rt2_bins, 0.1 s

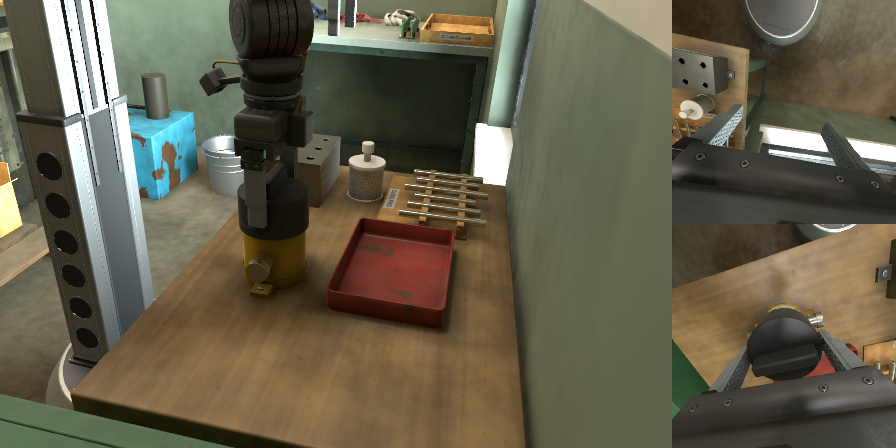R 503 -404 108, 0 0 -100, 0 100 0, 92. L 442 118 242, 0 0 -100, 0 100 0, 110. Camera 738 -982 403, -23 85 -47, 96 27 4

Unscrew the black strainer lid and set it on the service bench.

0 128 128 128 128 128 128 88 128 128 128 128 128 128 0
